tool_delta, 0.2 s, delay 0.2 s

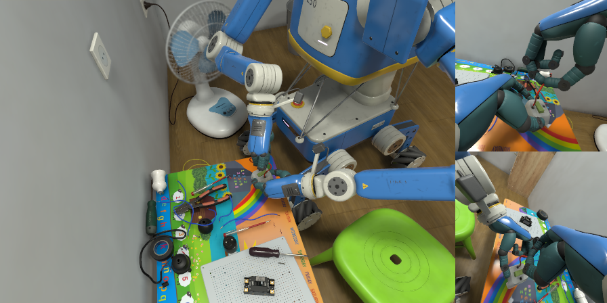R 31 625 457, 9 99 -5, -36 -1 -93, 0, tips 18 40 107, 19 51 109, 6 45 63. L 26 687 457, -39 57 72, 88 0 47, 26, tips 15 -18 124, 15 -73 125, 6 -45 63. Base. Camera 950, -9 77 63, 99 11 0

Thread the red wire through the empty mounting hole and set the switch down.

R500500508t500505497i501495497m500500500 L500500500500500500485t501488498i501511498m500500500 B500500500
